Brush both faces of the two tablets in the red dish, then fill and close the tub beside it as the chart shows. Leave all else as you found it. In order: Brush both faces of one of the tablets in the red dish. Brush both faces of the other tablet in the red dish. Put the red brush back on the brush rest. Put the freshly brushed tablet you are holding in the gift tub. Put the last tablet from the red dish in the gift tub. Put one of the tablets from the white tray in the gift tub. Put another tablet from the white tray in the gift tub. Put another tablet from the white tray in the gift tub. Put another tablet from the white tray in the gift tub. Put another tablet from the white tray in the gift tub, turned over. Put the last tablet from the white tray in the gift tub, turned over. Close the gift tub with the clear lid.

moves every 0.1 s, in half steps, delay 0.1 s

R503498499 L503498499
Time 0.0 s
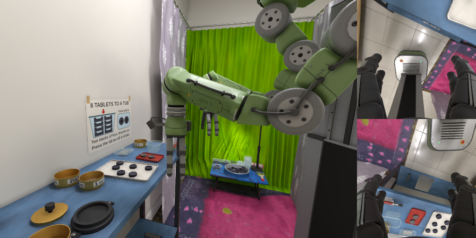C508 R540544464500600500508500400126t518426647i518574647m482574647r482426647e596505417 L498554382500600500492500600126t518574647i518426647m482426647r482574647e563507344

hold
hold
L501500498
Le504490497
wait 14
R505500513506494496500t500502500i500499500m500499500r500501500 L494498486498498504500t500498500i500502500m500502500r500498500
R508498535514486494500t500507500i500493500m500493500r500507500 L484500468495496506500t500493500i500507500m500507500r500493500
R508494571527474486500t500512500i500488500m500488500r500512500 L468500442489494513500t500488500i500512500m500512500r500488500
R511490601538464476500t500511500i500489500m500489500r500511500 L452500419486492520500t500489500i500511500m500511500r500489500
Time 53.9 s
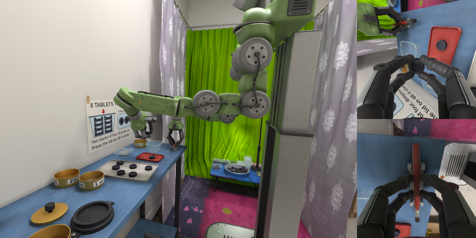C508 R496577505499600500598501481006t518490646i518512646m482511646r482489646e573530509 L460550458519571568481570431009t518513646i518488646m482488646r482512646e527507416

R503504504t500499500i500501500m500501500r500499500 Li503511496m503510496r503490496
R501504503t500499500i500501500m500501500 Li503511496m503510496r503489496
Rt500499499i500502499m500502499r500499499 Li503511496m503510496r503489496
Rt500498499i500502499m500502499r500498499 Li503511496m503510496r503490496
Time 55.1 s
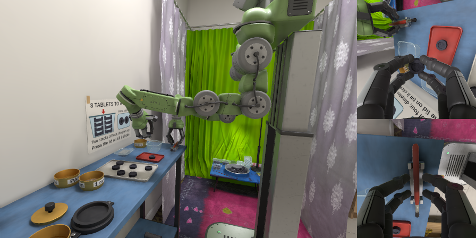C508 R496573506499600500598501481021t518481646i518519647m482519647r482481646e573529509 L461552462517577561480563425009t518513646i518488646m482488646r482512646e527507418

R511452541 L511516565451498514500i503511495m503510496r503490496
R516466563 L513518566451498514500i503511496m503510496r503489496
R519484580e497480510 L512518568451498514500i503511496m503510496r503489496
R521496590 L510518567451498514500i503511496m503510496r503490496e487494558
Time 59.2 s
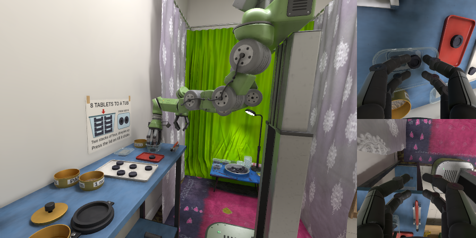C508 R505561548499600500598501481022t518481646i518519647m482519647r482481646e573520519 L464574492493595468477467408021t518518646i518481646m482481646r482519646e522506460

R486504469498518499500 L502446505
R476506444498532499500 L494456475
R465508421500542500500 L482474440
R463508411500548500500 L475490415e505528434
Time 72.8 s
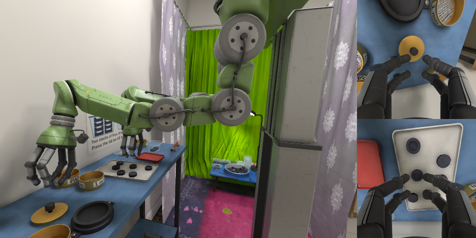C508 R450567431500600500475500403024t518480646i518520646m482520646r482480646e524509453 L412561359493595468477467408021t518519646i518481646m482481646r482519646e493514374

R503522499
R503534499
R503542499
R503540499
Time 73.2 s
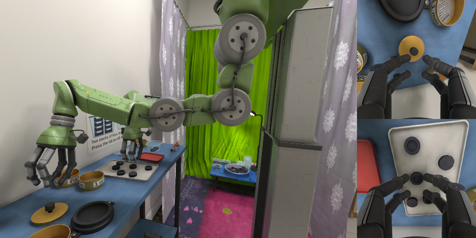C508 R450573431500600500475500403024t518480646i518520646m482520646r482480646e524511453 L412561359493595468477467408021t518519646i518481646m482481646r482519646e493514374

R502530501t500502500i500498500m500498500r500502500
R502520501t500504500i500496500m500496500r500504500
R502512501t500504500
R502504501t500504500i500496500m500496500r500504500
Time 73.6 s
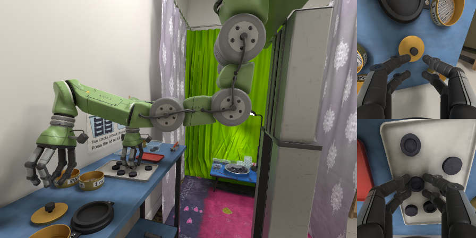C508 R450580430500600500475500403019t518483646i518518646m482518646r482482646e524514453 L412561359493595468477467408021t518519646i518481646m482481646r482519646e493514374

Rt500504500i500496500m500496500r500504500
Rt500504500i500496500m500496500
Rt500501500i500499500m500499500r500501500
Rt500503498i500495498m500495498r500505498
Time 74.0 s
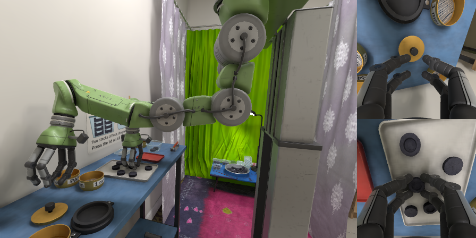C508 R450580430500600500475500403012t518486647i518515647m482515647r482485646e524514453 L412561359493595468477467408021t518519646i518481646m482481646r482519646e493514374

Ri500494498m500494498
Rt500505499i500493498m500493498r500507498
Rt500504499i500495498
hold
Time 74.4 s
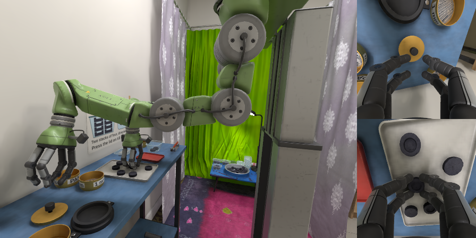C508 R450580431500600500475500403009t519487646i518513646m482513646r482487646e524514453 L412561359493595468477467408021t518519646i518481646m482481646r482519646e493514374

Rr500505498
R502498501
hold
R502498501
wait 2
R502484501
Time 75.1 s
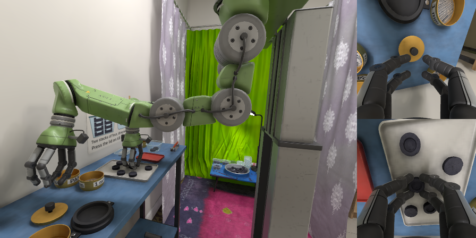C508 R450580430500600500475500403009t519488646i518513646m482513646r482487646e524514453 L412561359493595468477467408021t518519646i518481646m482481646r482519646e493514374

R502468501
R504450506498500499500
R507438517497500501500
R513440542495500502500
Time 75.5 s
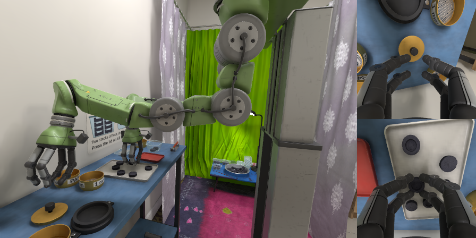C508 R450574431500600500475500403009t519488646i518513646m482513646r482487646e524511453 L412561359493595468477467408021t518519646i518481646m482481646r482519646e493514374

R519452567490500502500
R522472584488500501500
R524488594488500503500e532514540 Le497498501
R526498597488500503500
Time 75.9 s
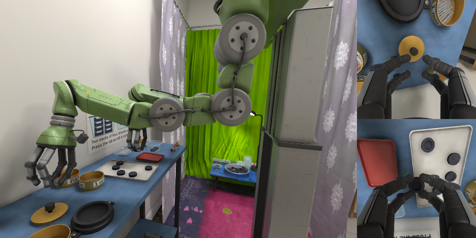C508 R453563443498600493475493403009t519488646i518513646m482513646r482487646e530509460 L412561359493595468477467408021t518519646i518481646m482481646r482519646e493514374

R526500597488500503500
R526500597486500502500
R527500595486500502500
R525500596488500503500
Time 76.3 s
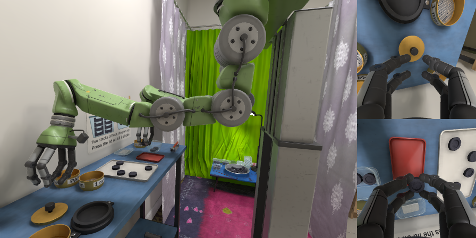C508 R458563464496598482475482405009t519488646i518513646m482513646r482487646e537512468 L412561359493595468477467408021t518519646i518481646m482481646r482519646e493513374

R525498596489500504500
R527498595488500503500
R525496590488500503500
R520496569492500503500
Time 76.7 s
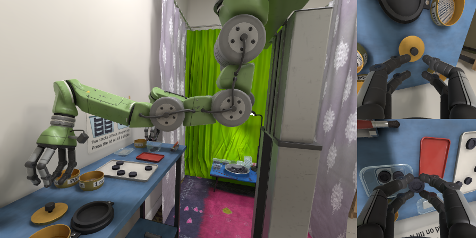C508 R463563485493596472476471407009t519488646i518513646m482513646r482487646e539512475 L412561359493595468477467408021t518519646i518481646m482481646r482519646e493513374

R513496546495500502500
R507496523
hold
hold
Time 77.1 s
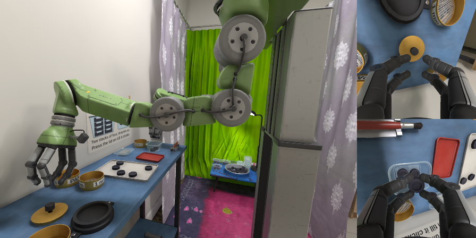C508 R466562496492594467477466409009t519488646i518513646m482513646r482487646e539511480 L412561360493594468477467408021t518519646i518481646m482481646r482519646e493513374

hold
hold
hold
hold
R501500498
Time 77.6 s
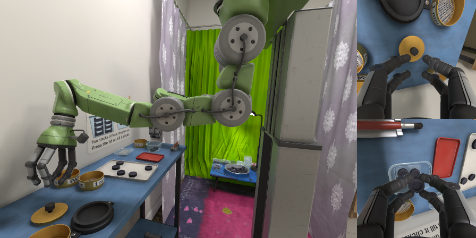C508 R466562496492594467476466409009t519488646i518513646m482513646r482487646e539511480 L412561360493594468477467408021t518519646i518481646m482481646r482519646e493513374

Ri501496499m501495498r501504499
hold
R503498499
hold
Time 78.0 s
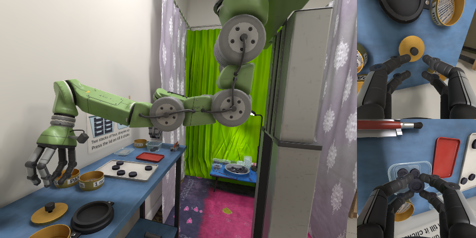C508 R466562496492594467477467409009t519488646i518513646m482513646r482487646e539511480 L412561360493594468477467408021t518519646i518481646m482481646r482519646e493513374

R501504498
R500514496
R498526490
R498542486
R499546484i501495499m501495498r501505498
